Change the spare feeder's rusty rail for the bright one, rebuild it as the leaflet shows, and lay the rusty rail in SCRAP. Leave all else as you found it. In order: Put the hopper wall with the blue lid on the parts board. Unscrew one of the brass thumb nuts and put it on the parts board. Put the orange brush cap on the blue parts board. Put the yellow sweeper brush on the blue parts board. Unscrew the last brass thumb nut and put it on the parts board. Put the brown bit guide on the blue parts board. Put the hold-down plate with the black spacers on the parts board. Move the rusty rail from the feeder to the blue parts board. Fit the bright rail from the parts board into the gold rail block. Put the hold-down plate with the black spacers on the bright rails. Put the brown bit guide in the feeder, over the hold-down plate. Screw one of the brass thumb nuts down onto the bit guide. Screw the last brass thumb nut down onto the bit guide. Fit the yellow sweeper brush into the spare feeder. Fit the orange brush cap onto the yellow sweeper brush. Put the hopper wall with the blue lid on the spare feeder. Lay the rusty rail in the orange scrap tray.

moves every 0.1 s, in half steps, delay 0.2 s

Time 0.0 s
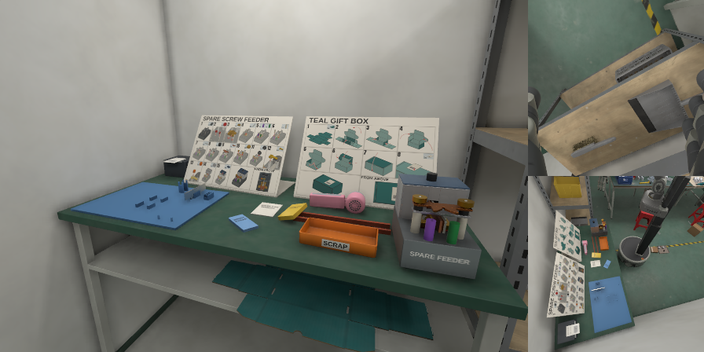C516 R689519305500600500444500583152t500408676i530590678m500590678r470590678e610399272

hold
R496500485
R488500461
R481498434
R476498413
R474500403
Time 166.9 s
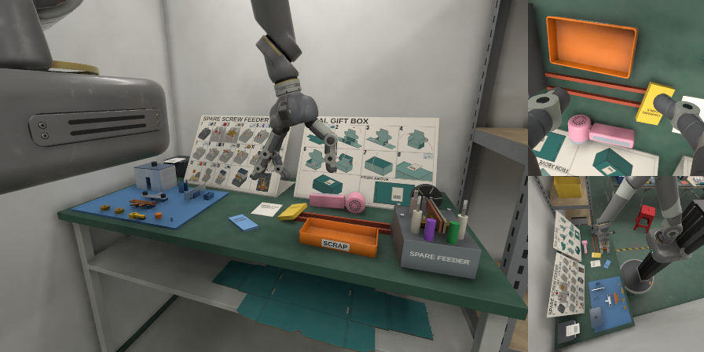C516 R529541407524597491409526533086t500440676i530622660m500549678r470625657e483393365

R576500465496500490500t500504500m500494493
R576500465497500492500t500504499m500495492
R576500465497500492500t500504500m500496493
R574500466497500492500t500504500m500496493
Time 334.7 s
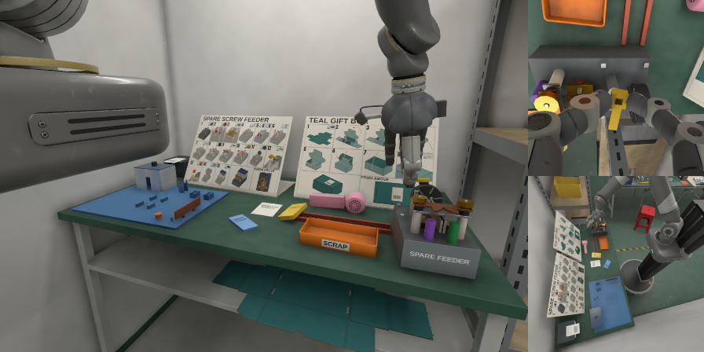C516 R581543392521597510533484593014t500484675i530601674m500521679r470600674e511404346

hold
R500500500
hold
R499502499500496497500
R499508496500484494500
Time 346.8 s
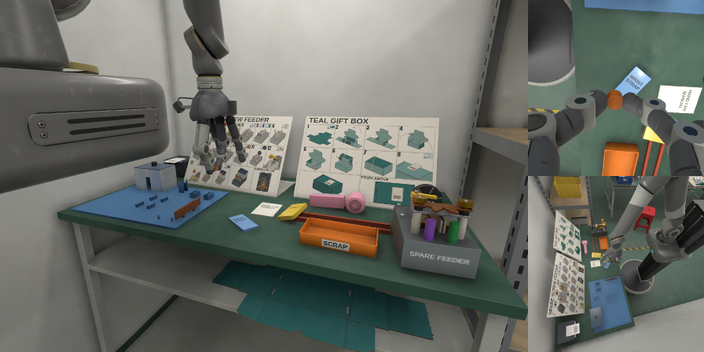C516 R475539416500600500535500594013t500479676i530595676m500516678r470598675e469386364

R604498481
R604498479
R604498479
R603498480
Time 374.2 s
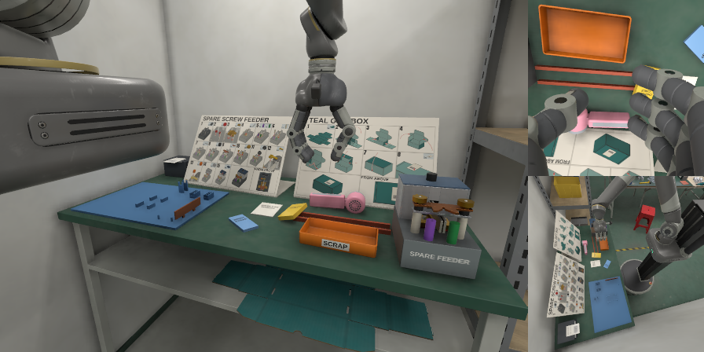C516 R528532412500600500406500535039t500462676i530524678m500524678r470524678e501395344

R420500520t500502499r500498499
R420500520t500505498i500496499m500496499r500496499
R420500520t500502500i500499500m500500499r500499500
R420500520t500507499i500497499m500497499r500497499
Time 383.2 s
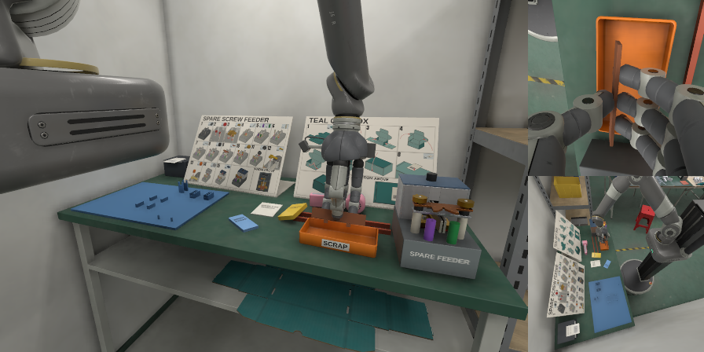C516 R542562394492598482540519590000t500487675i530510678m500509678r470508678e510415363

R500540500
R500530500501500499500
R500518500
R501508501
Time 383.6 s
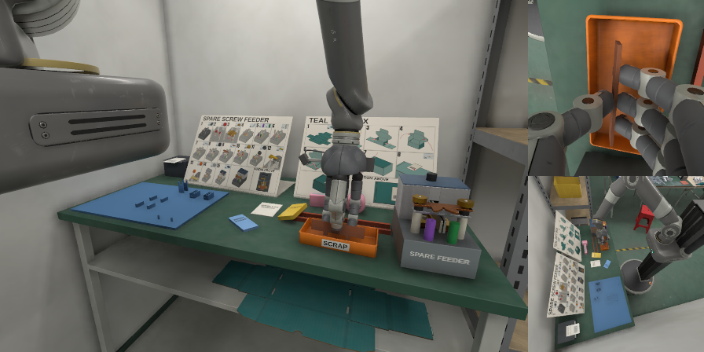C516 R542572394492598482540520590000t500487675i530510678m500509678r470508678e513421366

R500502500
hold
hold
Rt500507497i500496498m500497499r500496498
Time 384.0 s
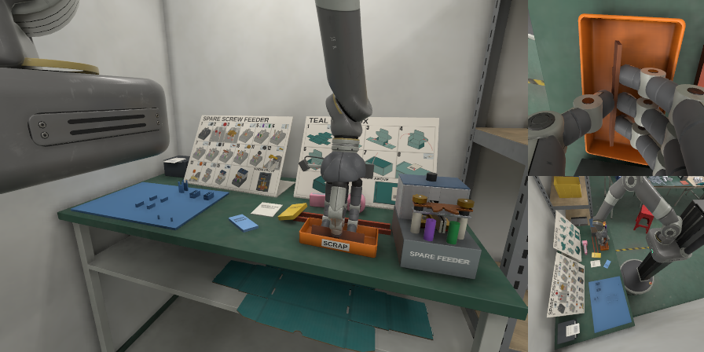C516 R542573394492598483540519590000t500487675i530510678m500509678r470508678e514422366

Rt500499500i500499500m500499500r500499500
Rt500498500i500502500m500502500r500502500
Rt500497500i500503500m500503500r500503500
Rt500497500i500504500m500504500r500504500
Rt500493500i500508500m500507500r500510500
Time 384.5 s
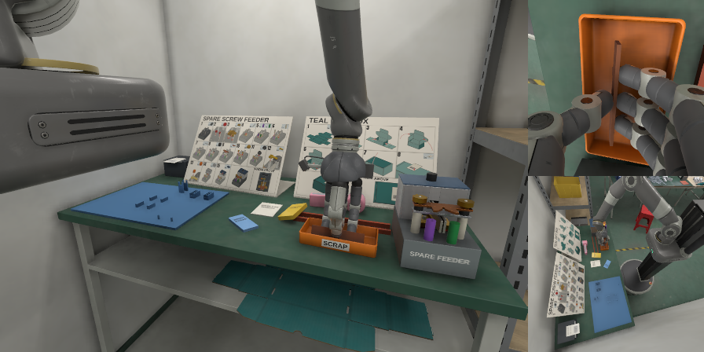C516 R542573394492598483540519590003t500485676i530511678m500510678r470510679e513421366

Rt500495500m500507500r500508500
hold
hold
hold
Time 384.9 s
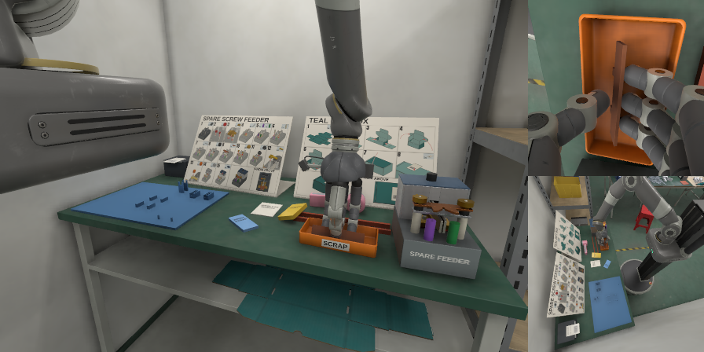C516 R542573394492598483540519590013t500480676i530517678m500516678r470517679e513421366

R500496500
R500488500
R500480500
R500474500
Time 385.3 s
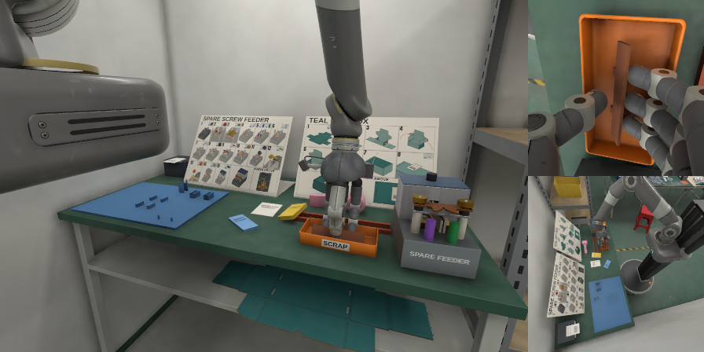C516 R542573394492598483540519590017t500479676i530519678m500519678r470519679e513421366

R500462500
R499442499
R494422494503500500500
R489412489507500498500
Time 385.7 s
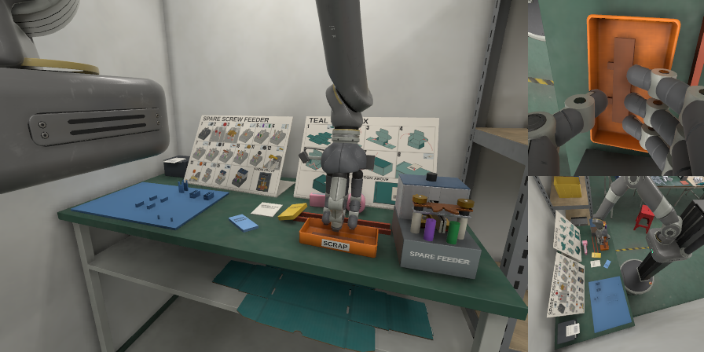C516 R542565394493598483540519590017t500479676i530519678m500519678r470519679e510414363

R481408482508500497500
R476408476510500496500
R471410475513500496500
R471412475515500496500
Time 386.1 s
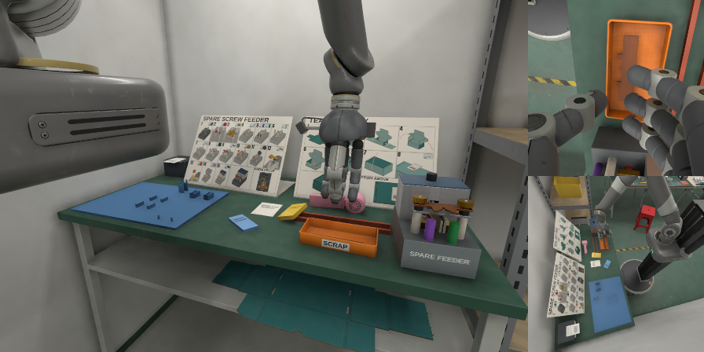C516 R540548392495599488540514591017t500479676i530519678m500519678r470519679e503402355

R477424478513500496500
R483444483508502497500
R489468492
R497488497501500501500
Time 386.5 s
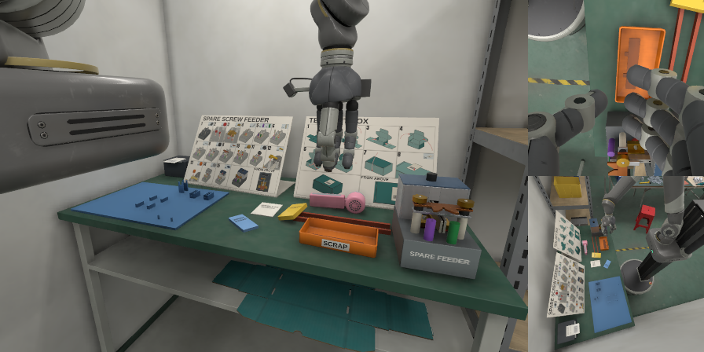C516 R534527386500600499541501591017t500479676i530519678m500519678r470519679e485384340

hold
hold
hold
hold
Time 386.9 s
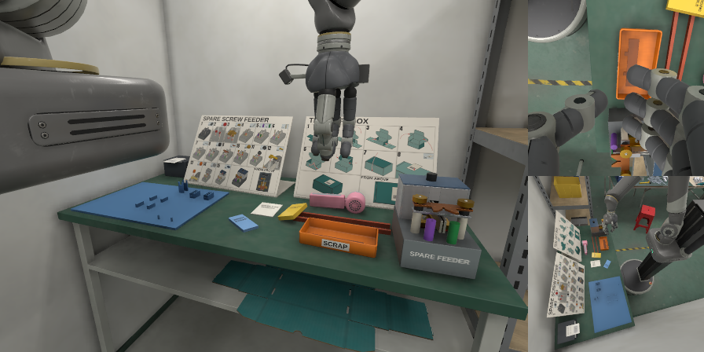C516 R533525385500600501541499591017t500479676i530519678m500519678r470519679e484383338

hold
hold
hold
hold
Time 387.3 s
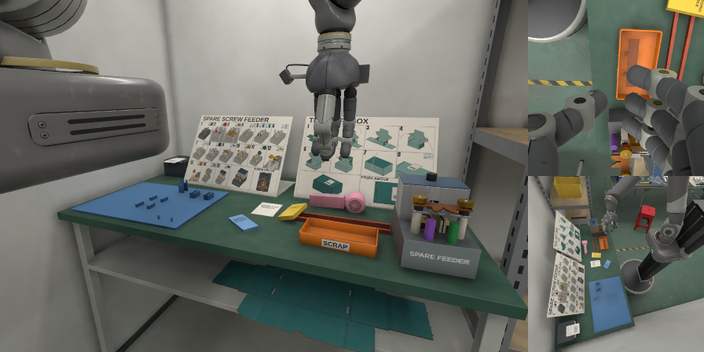C516 R533525385500600500541500591017t500479676i530519678m500519678r470519679e484383339

hold
hold
hold
hold
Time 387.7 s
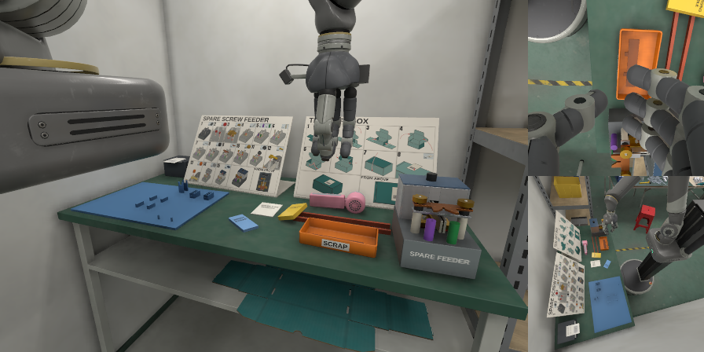C516 R533525385500600500541500591017t500479676i530519678m500519678r470519679e484383339

done
